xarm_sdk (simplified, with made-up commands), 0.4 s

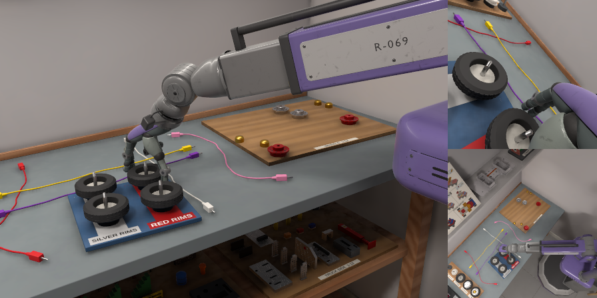R 627 340 48, 0 0 -100, 95 32 0, 91, tips 15 -6 122, 23 100 120, 6 100 123, -8 29 69, -17 31 60. Base. Camera -196 693 447, 77 -52 -37, -57 -82 -3
arm.set_servo_cartesian([627.4, 339.7, 48.4, -180.0, -0.2, 108.9])
arm.set_gripper_position(835)
arm.move_thumb(15.3, -6.1, 122.0)
arm.move_index(23.1, 100.4, 120.0)
arm.move_middle(6.5, 100.4, 123.3)
arm.move_ring(-8.1, 29.4, 68.6)
arm.move_little(-17.5, 30.6, 60.3)
base.move(0.0, 0.0, 0.0)

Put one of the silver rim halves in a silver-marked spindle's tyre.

arm.set_servo_cartesian([627.6, 340.4, 58.1, -180.0, -0.2, 108.9])
arm.set_gripper_position(848)
arm.move_thumb(15.4, -6.6, 122.0)
arm.move_index(24.1, 101.3, 120.2)
arm.move_middle(6.4, 101.1, 123.2)
arm.move_ring(-8.3, 31.2, 74.4)
arm.move_little(-17.8, 32.1, 66.2)
